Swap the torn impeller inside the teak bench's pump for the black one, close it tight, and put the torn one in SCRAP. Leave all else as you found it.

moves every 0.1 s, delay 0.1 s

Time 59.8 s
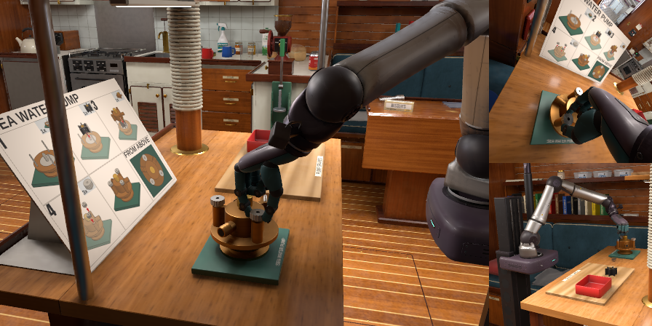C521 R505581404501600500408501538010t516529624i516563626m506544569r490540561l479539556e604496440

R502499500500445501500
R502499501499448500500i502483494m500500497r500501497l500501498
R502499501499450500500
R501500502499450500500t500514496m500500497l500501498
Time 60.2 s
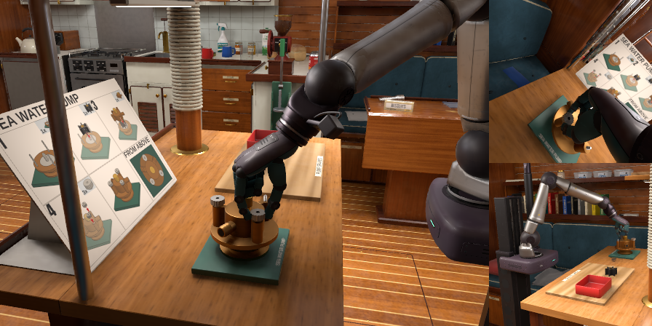C521 R505581404501600501404501474009t516530624i515564626m507544566r490540558l478540553e602494454

R501500501499449501500
R501499501499447500500m500501498r500501499l500501499
R501499501499442500500
R501499501499435499500
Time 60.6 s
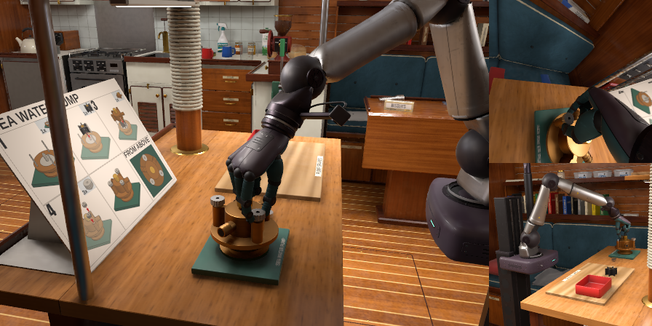C521 R505581404500600502443501418010t515530624i515563626m507545563r490542557l478541551e590499470

R501499501498430499500t502514496r499501499
R500499501498427499500
R500499501499426499500
R501499501499427499500t501514496i502485496r500501500
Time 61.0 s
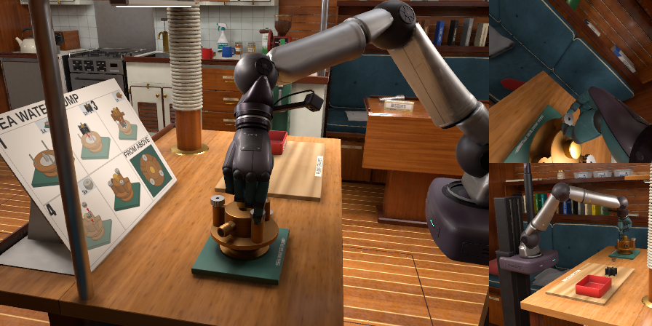C521 R505581404499600501512501401010t516529624i515563625m507545563r490542556l478542551e569517477

R501499502500443499500t500506498i501493498
R501499502500466499500t499500500i500501500r500499500
R501499502500502499500t499498500i500503500r500499500
R501499502500535500500t498496500i500504500
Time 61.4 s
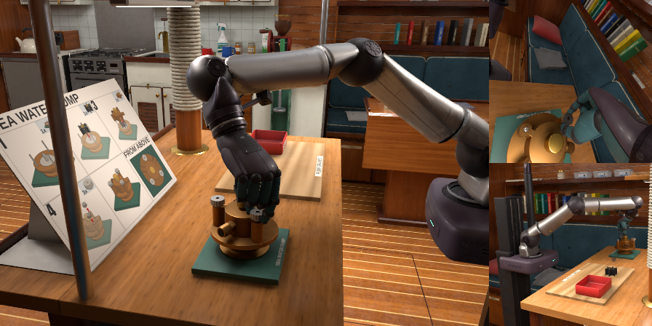C521 R505581404500600500566500425012t517528624i515565626m507545563r490542556l478542551e560528469

R501498502500559500500t498495500i500506500m500500502r500499502l501499502
R502497502500569500500t499497500i500504500m500499507r500499506l500499503
R502496502499573500500m500498507
R501496502499573500500m500499507l501499505
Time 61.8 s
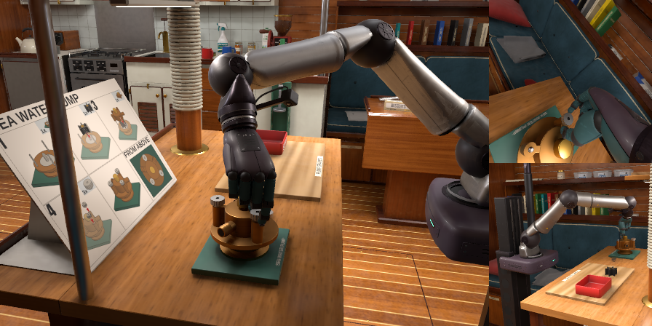C521 R505580404500600501508501400019t515523624i515570626m507544567r490541560l478540554e575511478

R501496502499570501500m500500505r500500502
R501498501499564501500m500500502r500500502l501499504
R501498501499559501500m500500502r500500502l500500502
R501498501499554501500r500500502
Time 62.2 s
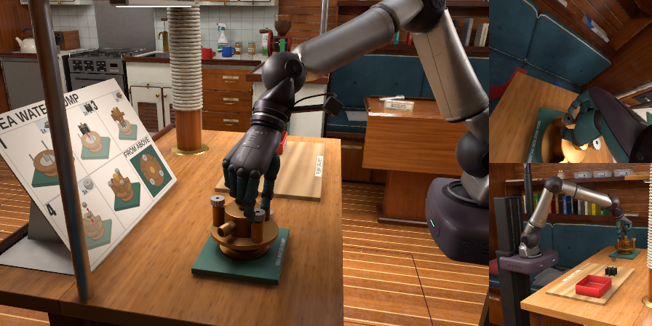C521 R506580404501600501433501426019t515523624i515570626m507543573r490541564l479539559e594497466

R501496501500551502500r500500502l500500501
R501496501500550501500
R501496501500551501500
R500497501501553501500
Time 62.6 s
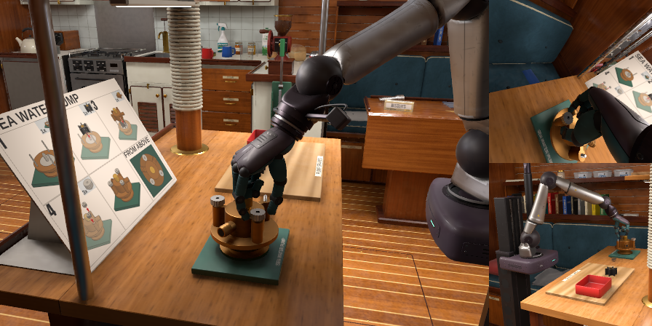C521 R506580404501600499403501477019t515523624i515570626m507543574r490541566l479539560e604493450

R500498500501557501500
R500498500502563501500
R501499500501569501500
R501499500502572501500
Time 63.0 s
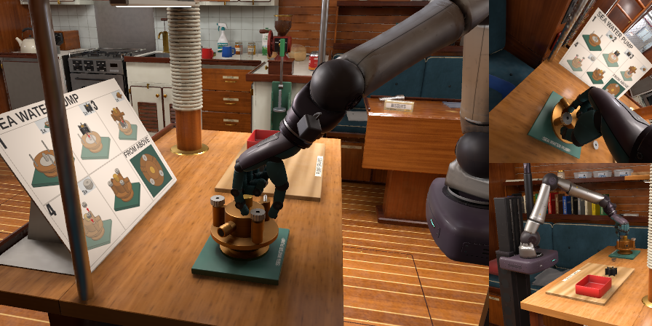C521 R505580404501600499410502544019t515523624i515570626m507543574r490541566l479539560e603498435

R501501499502573501500
R502502499501573500500
R503503500501563499500t500511500i500490500
R503502501501542499500t500512500i500490500
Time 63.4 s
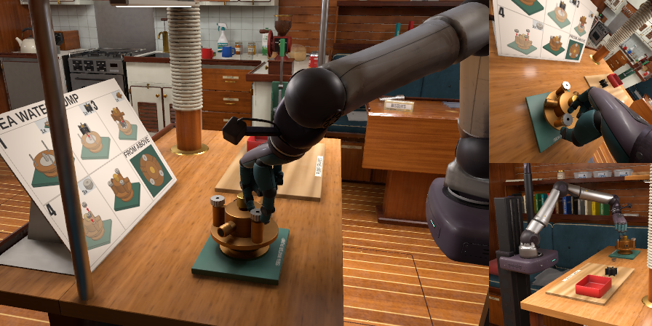C521 R505580404499600499475501597017t515523624i515568626m507543574r490541566l479539560e590513419

R502500500501521499500t501504499i500497499
Rt502507497i501493497m500500499r500500499l500500499
Rt502513496i502488496m500500497r500500497l501500497
Rt502516496i502484495
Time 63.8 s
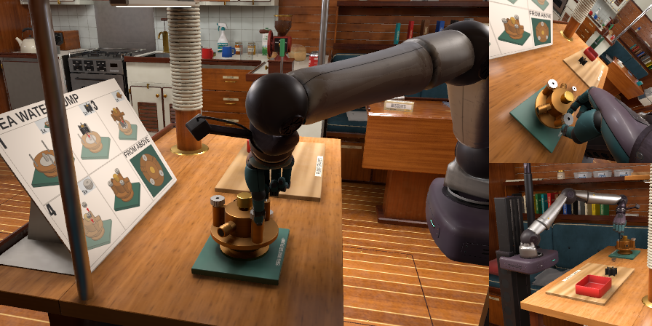C521 R505581404500600500502500600011t514528624i515564625m507543574r490541565l478539559e586518417

Rt502515496m500500497r500500497l501500497
Rt502515496m500500497r500500497
R502499501499489500500m500500497l500500498
R502499501499467500500m500500497r500500497l500500498e522473515
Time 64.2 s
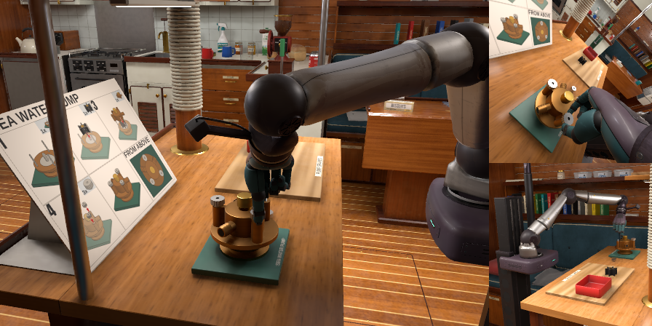C521 R505581404500600500501500600009t515529624i515563625m507544569r490540561l479539556e586517417

R502498501500445500500
R501498501500432501500t500515496m500500497r500501497l500501498
R501499501500428501500
R501499501500427501500m500500497r500501498l500501498
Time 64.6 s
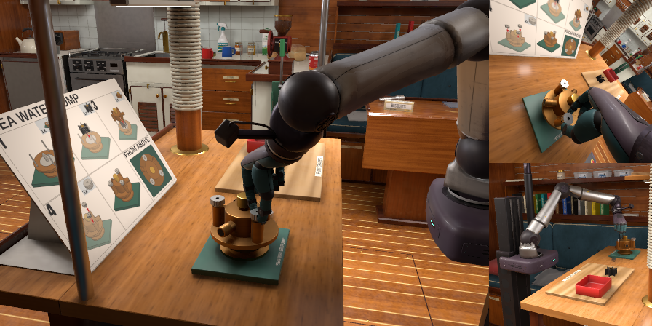C521 R505581404501600499443501582009t516529624i515563625m507544566r490541558l479540553e599503428

R502499501500430501500
R502499501500436501500
R502499501500441501500i503484495m499501499r500501499l500501499
R502499501500446501500
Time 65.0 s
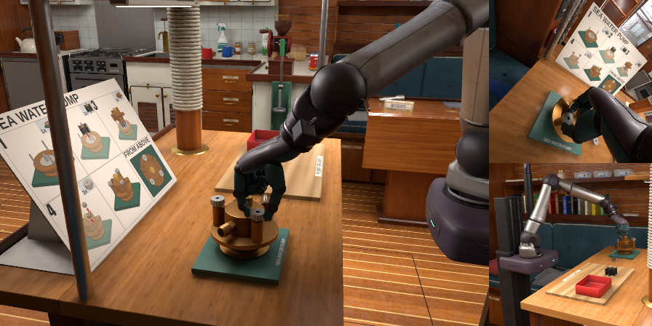C521 R505581404501600500401501516009t516530624i515564625m507544564r490541557l478541552e605495445

R501499501499449501500
R501500501499451500500t498513496r499501499
R501500501499450500500
R501500501499448500500
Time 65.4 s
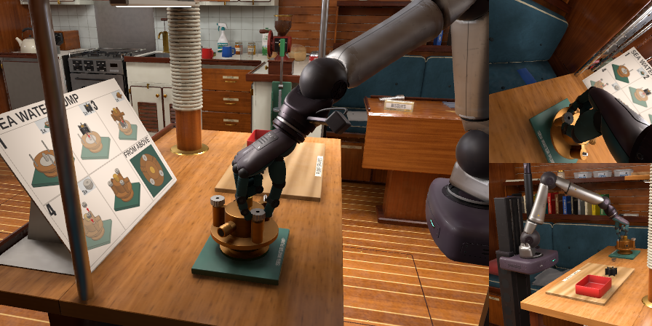C521 R505581404500600501410501456009t515531624i516564626m506545563r490543556l478542551e599495459

R501499501499446500500
R501499501499440499500
R500499500499434499500
R500499500498429499500
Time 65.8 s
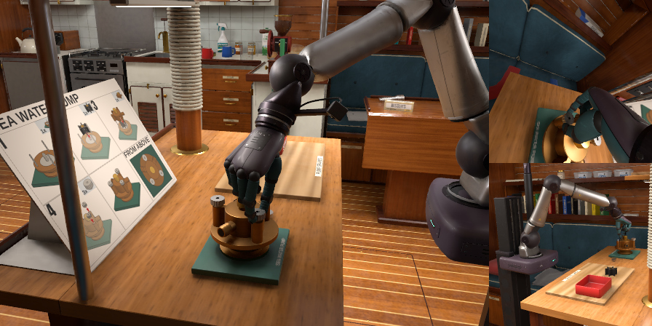C521 R505581404499600502456501410009t514530624i516564625m506545563r490543556l478542551e584504475

R500499501498427499500t502514496
R501499501499427499500
R501499501500430498500t501512497i501489497
R501500502500449498500t499504499i500496499
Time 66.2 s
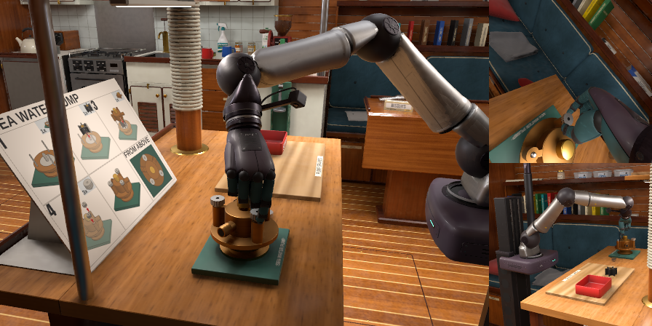C521 R505580403498600500539501408010t516529624i516562625m506545563r490543556l478542551e564523473

R501500502500475498500t498499500i500501500
R501499502500513499500t498497500i501503500
R502499502500544500500t498495500i500505500
R502497503500564500500t500495500i500506500m500500502r500498504l501498504
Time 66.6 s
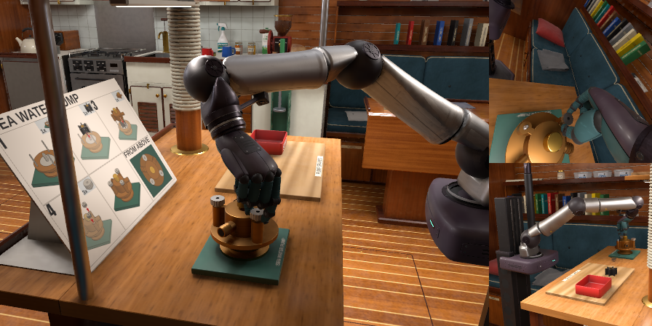C521 R505581403500600500558500418014t515527624i516565625m506545563r490543556l478542551e563524473

R502496503499571500500t500498500i499504500m500498507r500499504l500499503
R501496502499573500500m500499509r500498507l501498505
R501497502499573500500l500500503
R501497502499568500500m500500502r500500504l500500503
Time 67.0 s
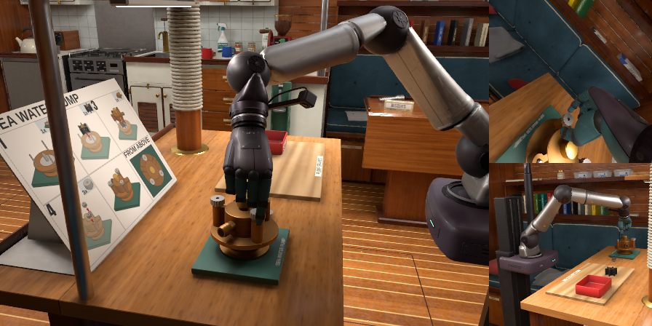C521 R505580404500600501480501402018t514523624i515570625m506543571r490540562l478539556e582505476

R501498502499563501500m500500502r500500502l500500502
R501498502499557501500m500500502r500500502
R501498501499553501500t501500500l501500501
R501497501499551501500r500500501l501500501
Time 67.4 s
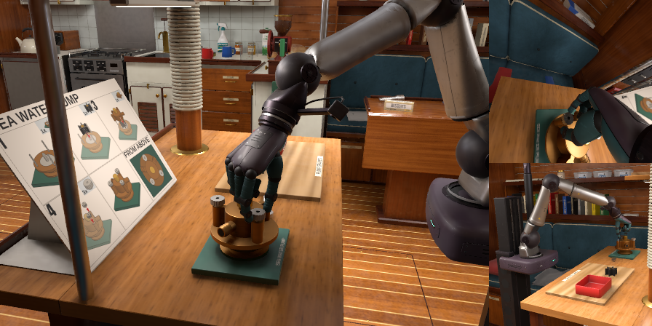C521 R506580404501600500419501441018t514524625i515570626m506543573r490540565l478539558e599495461

R501497501500551501500
R500496501501552501500
R500497501501554501500
R500497501501559501500
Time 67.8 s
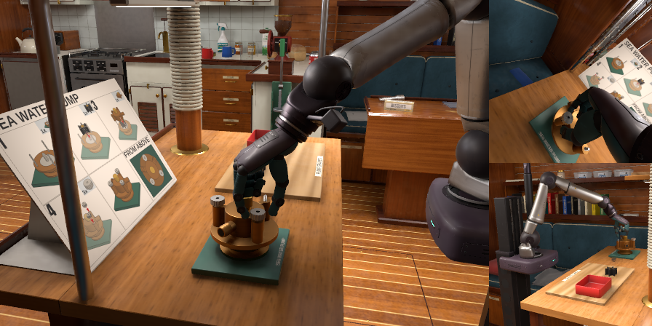C521 R506580404502600499400502497018t515523625i515570626m506543574r490540566l479539559e605494446

R500498501501565501500
R501499500501570501500
R501501500502573501500
R502502500502574500500e460545451
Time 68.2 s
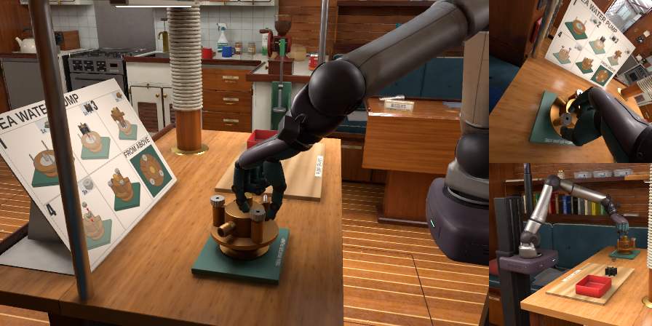C521 R505579404501600498425501567018t515523625i515570626m506543574r490540566l479539559e600502429

R502503499501573500500t500503500i500497500
R502502500501557500500t500512500i500489500
R502501501501535499500t500504499i500497499
R502499501500499499500t500509498i501491498m500500498r500500498l500500499
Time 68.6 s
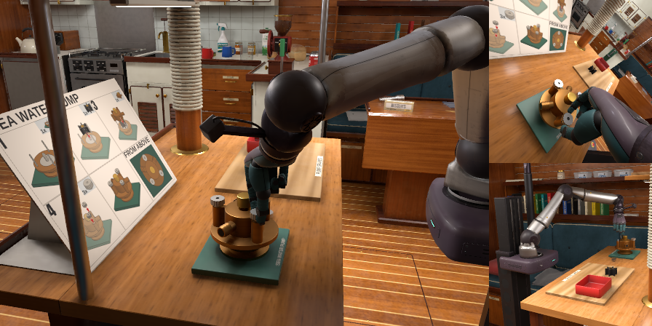C521 R505580404499600500493500600010t515529625i515565626m506543574r490540566l479539559e587516419

R502499502500465499500t502513496i502487496m500500497r500500497l500500497
R501498501500441500500t502515496i502486496m500500497
R502498501500430501500t502516495i502486495m500500497r500500497l501501498
R501499501500427501500t501517495m500500497r500500497l501501498
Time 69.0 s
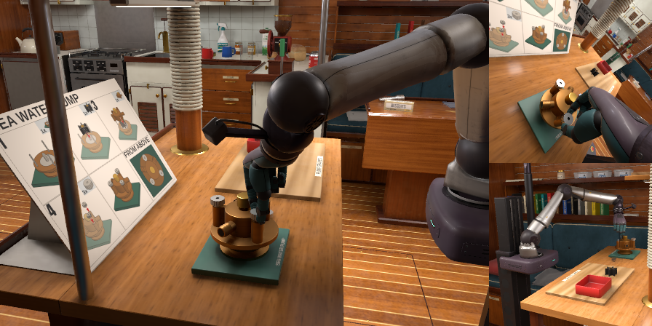C521 R505580404501600500456501590009t516529624i516563625m506543571r490540563l478540556e596505426

R501499501500427501500t500516495m500500497l501501498
R502499501500431501500i502486496m500500497r500501497l500500498
R502499500500438501500
R502499500500443501500m500500497r500501497l500500498
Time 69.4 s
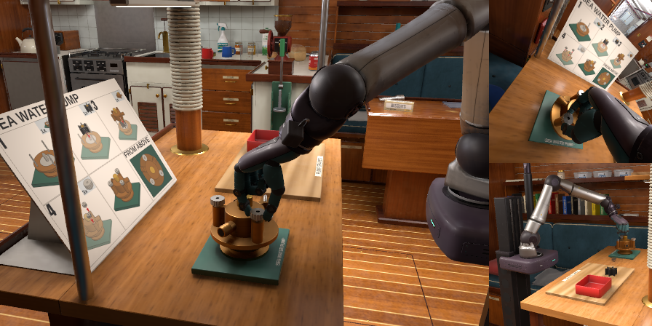C521 R505581404501600500404501527008t516530624i515564625m506544567r490541559l479541554e605495442

R501499501500447501500
R501499501499450500500
R501499501499451500500t500513496m500501498r500501498l500501499
R501500501499450500500
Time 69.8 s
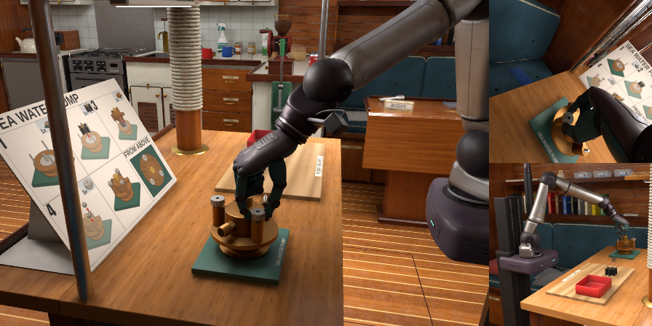C521 R505580404500600501406501465008t516531624i515564625m506544564r490541557l478541552e601494457

R501499501499448500500
R500499501499444499500e452528554
R500499500498438499500
R500499500498432499500
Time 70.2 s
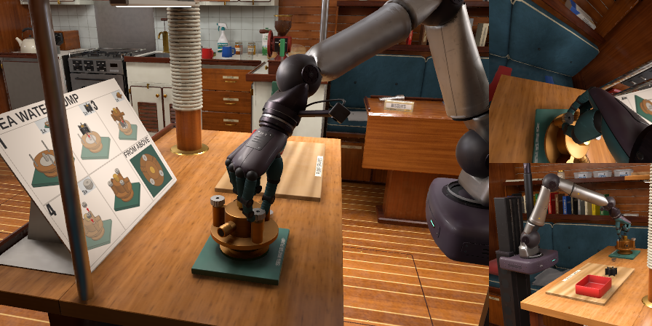C521 R505580404500600502444501417009t515531624i515564625m506544563r490542556l478542551e587501474

R501499500498428499500
R501499501499427499500
R501499501499426499500
R501499501500435499500t500510498i501491498
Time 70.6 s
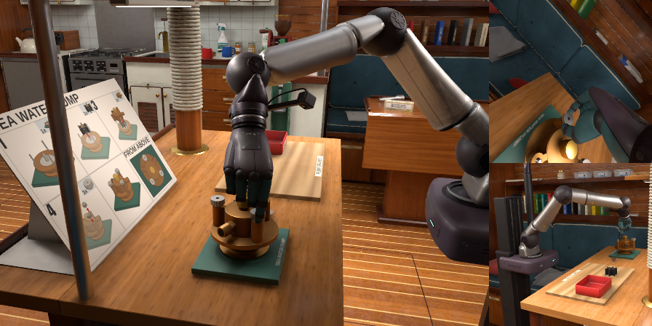C521 R505580404499600500535501406009t515530624i515563625m506544563r490542556l478542551e566521477

R501500501500456498500t500502500i500498500
R502499501500477498500t499498500i500502500
Rt499497500i500504500
R501500502t499496499i500505499
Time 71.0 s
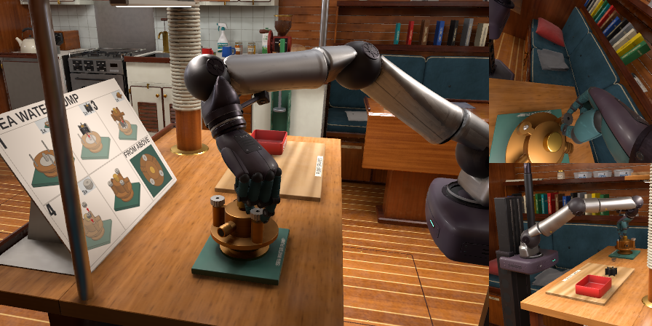C521 R505580404500600499568500427012t516527625i515565626m506544563r490542556l478542551e558530468

Ri500503500
Ri500502500m500499503r500499502l500499501
Rt500499500i500501500m500499506r500498506l500499504
R501499501500509500500i500501500m500499507r500499505l500499503
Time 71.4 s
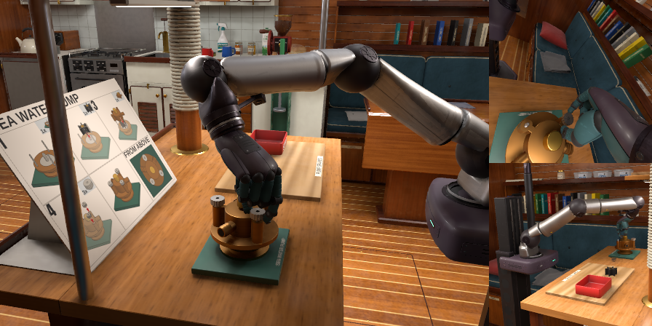C521 R505580404500600500569500428017t515524624i515569625m506544565r490541557l478541552e558530468

R501499501500532501500m500500506l501499505
R501498501500555501500m500500505r500500502
R502497502500570500500m500500502r500500502l501499504
R502496502499575500500t500499501m500500502r500500502l500500502
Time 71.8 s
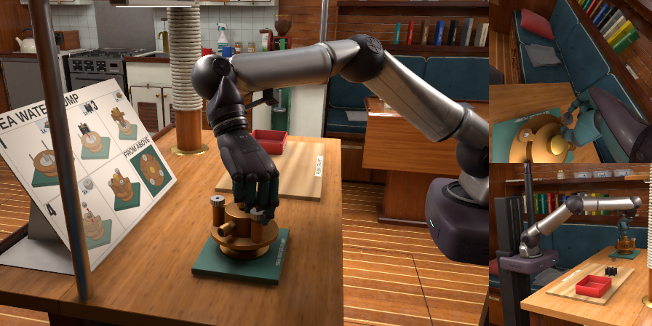C521 R505580404500600501536501407017t515524624i515570625m506543572r490541562l479540557e568519478

R502496502499576500500r500500502
R502496502499573501500r500500502l500500501
R502497502499567501500m500501501r500500502
R501498501499560501500
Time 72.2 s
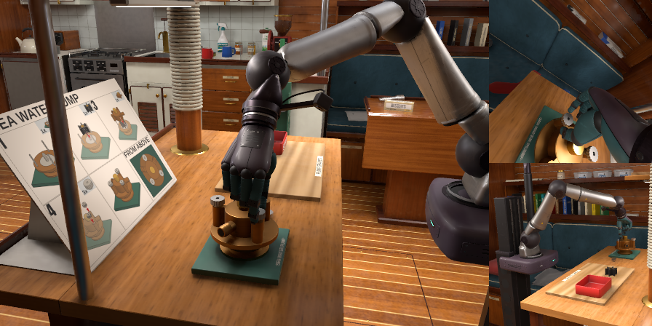C521 R505580404501600501451501413018t515523625i515570625m507543573r490541565l478539559e589500472

R501498501499555501500
R501498501500551501500
R501498501500550502500
R501499501500550502500
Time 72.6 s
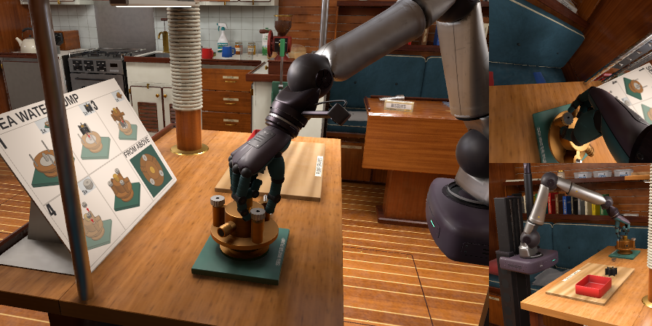C521 R506580404502600500408502460019t515523625i515570625m507544574r490541566l479539560e602494456

R501500500500553501500
R501500500501555501500t500505500i500497500
R501499500501544501500t500513500i501488500
R501499501502526502500
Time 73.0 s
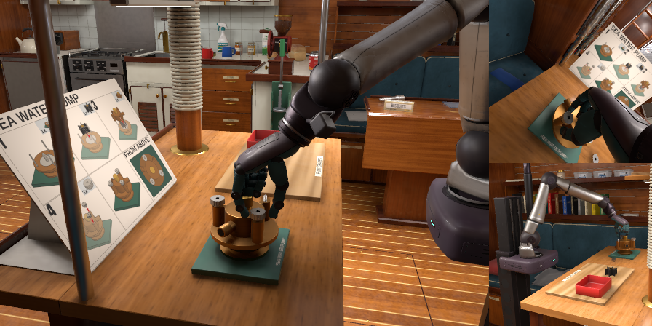C521 R506580404501600499404501527012t515528625i515566626m507544574r490541566l479539560e604495441

R501499501501496501500t500504499i500497499
R501500501501469500500t502508497i501493497m500500498r500500498l500500498
R501499502500452500500t502513495i501488495m500500497r500500497l501500497
R501499501500448500500i502487496m500500497r500500497
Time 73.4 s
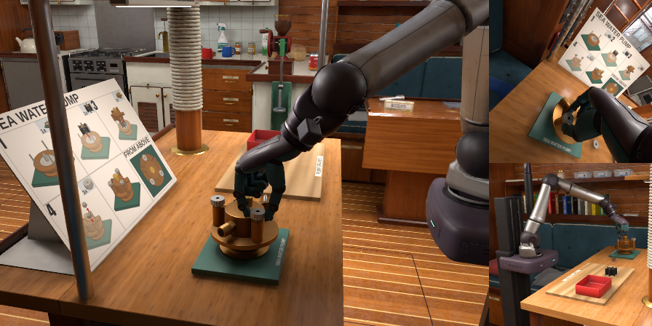C521 R506581404501600500401501514009t516531625i515565625m507544573r490541565l478539559e605494446

R501499501500450501500t499514496i502485496m500500497r500500497l501501497
R501499500500451501500m500500497r500500497
R501499500499450500500m500500497r500500497l500500498
R500499500499449500500t501514496m500500497r500500497l500500498
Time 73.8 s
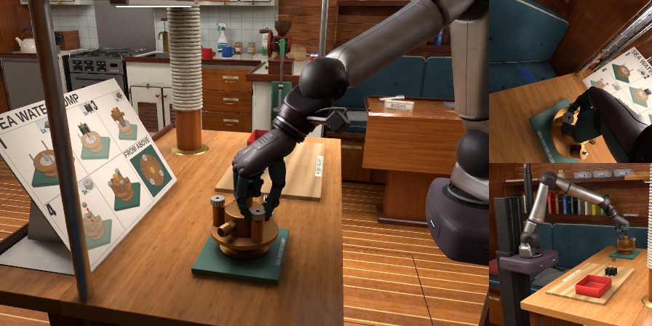C521 R506581404500600501410501456008t515531624i515564625m507544569r490541561l479540555e599495460

R500499500499444500500
R501498500498437500500m500500497r500501497l500501498
R501498500498431499500
R501498501498428499500m500500497l500501498
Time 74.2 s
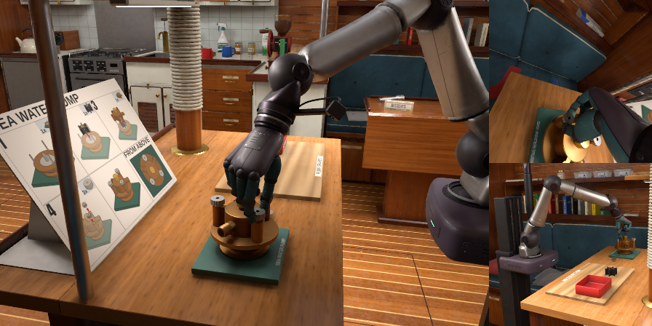C521 R505580404500600502458501409008t515531624i515564625m507544566r490541557l479541553e583505476

R501498500499428499500r499501499
R501499500499428500500
R501500500499438499500
R502500501499452499500
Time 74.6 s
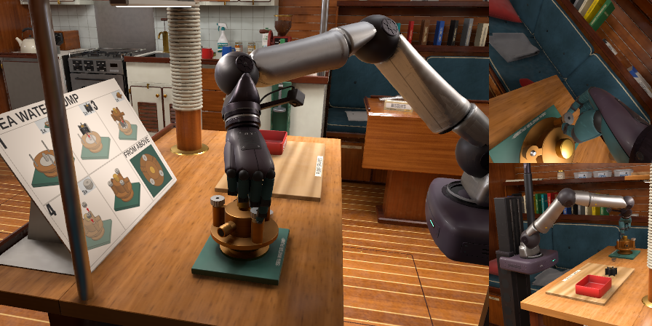C521 R505580404499600500540501408008t515531624i515564625m507544563r490542556l478541551e563524474

R502500501500471499500
R502499501500485499500
hold
hold
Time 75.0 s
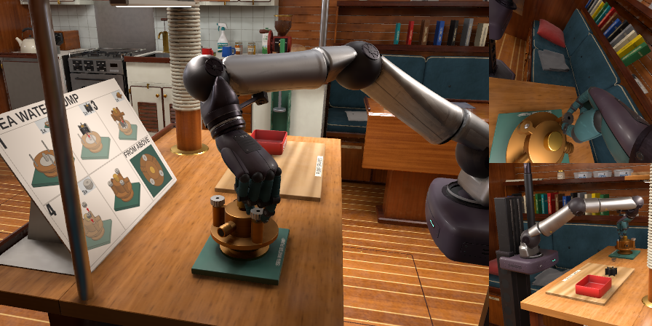C521 R505580404500600499568500427008t515531624i515564625m507544563r490542556l478541551e559530468

hold
R502488500501501500500
R502478502501503500500
R503470510500509500500
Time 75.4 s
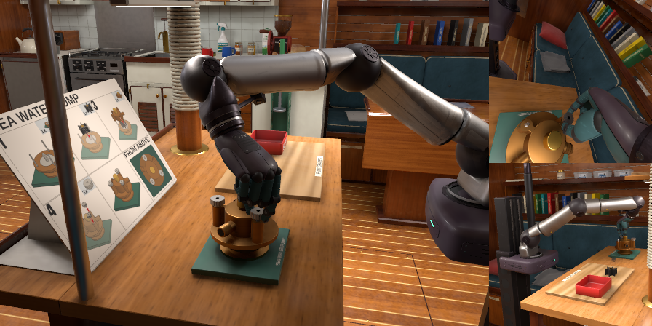C521 R505579404500600500569500427008t515531624i515564625m507544563r490542556l478541551e559529467

R504472521500517500500
R506479538500526501500
R509487551500533500500
R511493561500537500500
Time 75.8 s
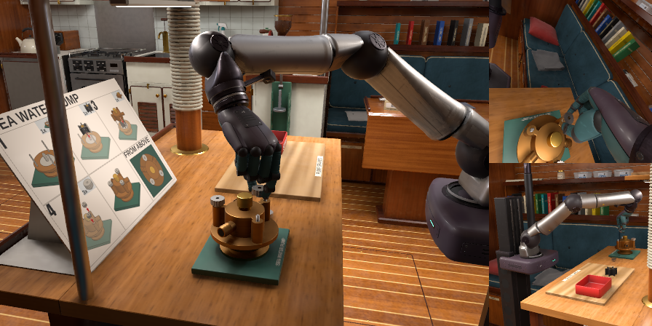C521 R506570412500600500552500414008t515531624i515564625m507544563r490542556l478541551e568519479

R512497565499539500500e557463551
R512499565499540500500t500514495m500501499r500501499
R512501565500540500500
R511505564500539500500
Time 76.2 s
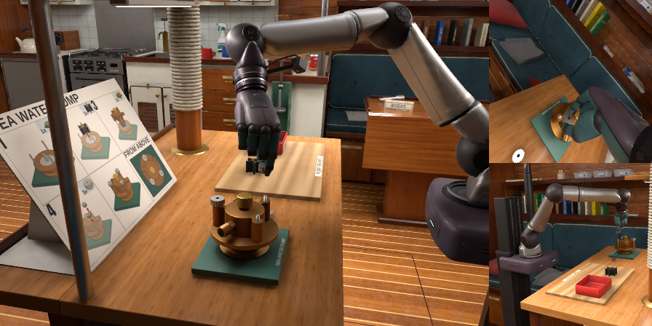C521 R510569433500600500507500400009t515531624i515564625m507545563r490542556l478541551e589506494

R511512562500538500500
R510524556500538500500
R508534548500537500500
R507545537501537500500
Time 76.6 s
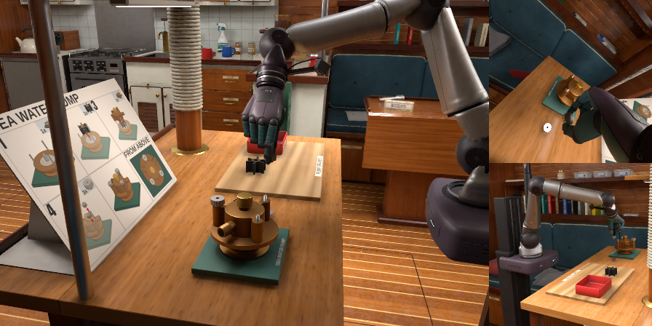C521 R514575454500600500462500407009t514531624i515564625m507545562r490543556l478541551e606498495

R505551527501535500500
R504550517501526501500
R503545510500515501500
R502536504500506501500
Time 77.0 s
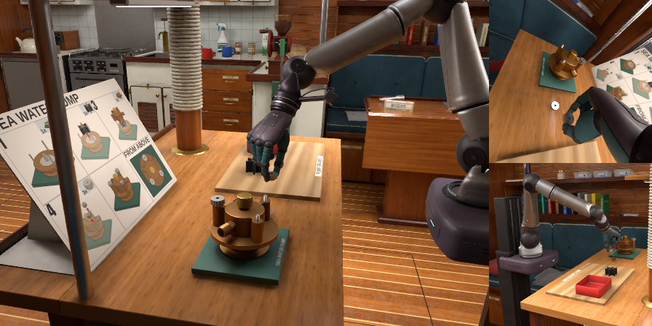C521 R516592463500600500430500428009t514531624i515564625m507545562r490543556l478541551e608497495

R501528501
R501516500
R501507500
hold
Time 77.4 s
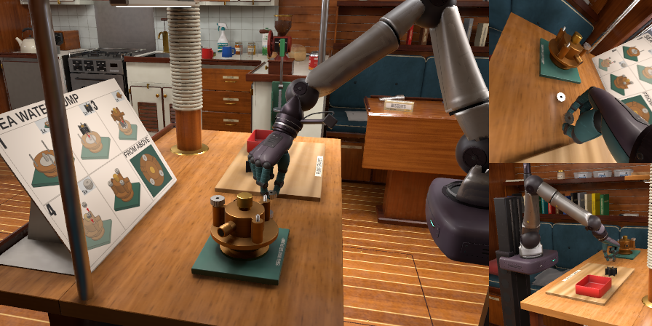C521 R516601464500600500428500430009t514531624i515564625m507545562r490543556l478541551e605500497

hold
hold
R501503500
R501507500
R501510500
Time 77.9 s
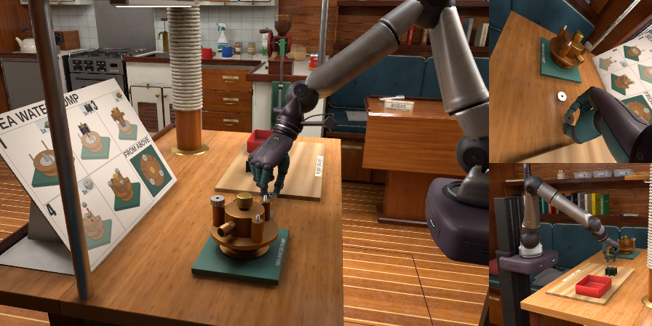C521 R516602464500600500428500430009t514531624i515564625m507545562r490543556l478541551e605500498

R501510500t501510498i502489497
R501507500t500503499i500496499
Rt500499500i500501500
Rt500497500i500503500
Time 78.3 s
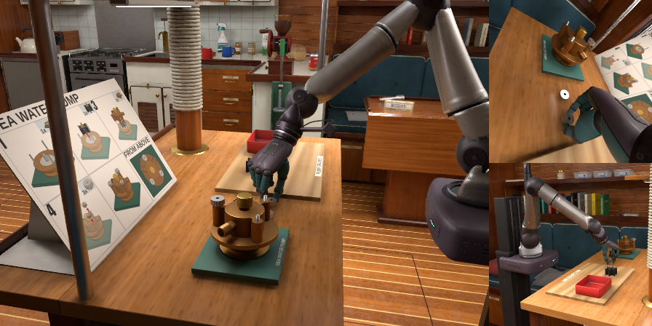C521 R516605464500600500428500430011t514529624i515564625m507545562r490543556l478541551e603501499

Rt500496500i500506500
Rt501492500i500509500m500499505r500500503l500500503
Rt501494500i500509500m500498507r500499503l500499503
Rm499499508r500498507l501498506
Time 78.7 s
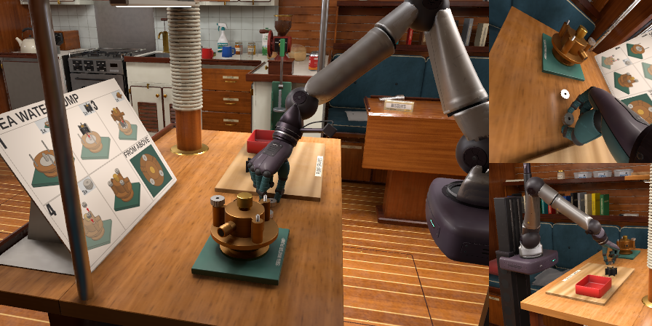C521 R516605464500600500428500430020t514523624i515571625m507544565r490542557l478541553e603501499

Ri500503500m499500506r500499503l500499503
Rm500500504r500500502l500500503
Rr500500502l500500502
Ri500499500m500500502
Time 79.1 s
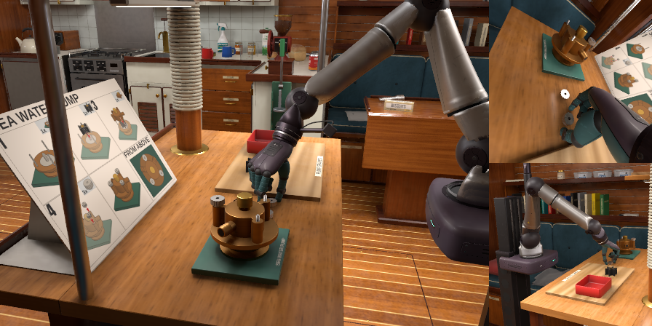C521 R516605464500600500428500430023t515521624i515575625m506543574r490541563l478540558e603501499

Ri500497500r500500502
Rr500500502l501500501
R501497501
R501485501i500498500
R501470500500503500500i500499500r500499501
R501458499500515500500
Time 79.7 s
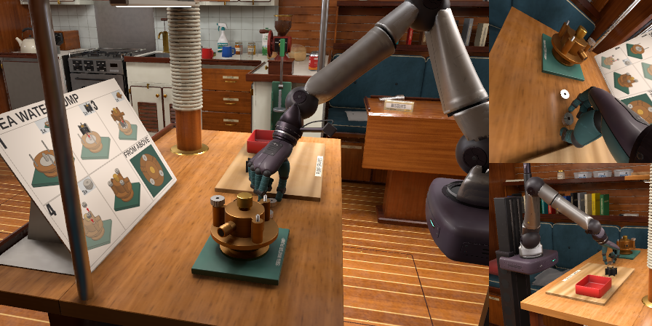C521 R516603464500600500428500430022t515521624i515573625m506543574r490541565l479540559e605499497

R500454497500529500500i500499500
R499454495500539500500
R497455493500542500500
R495458490500540500500
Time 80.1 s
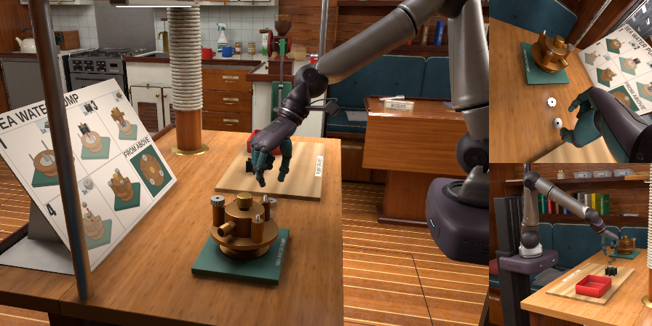C521 R515587463500600500409500458022t515521624i515572625m506543574r490540566l479540559e616491478

R493461487500537500500
R491466484500535500500t501501500
R489471480500535501500
R487477476500536501500t500501500
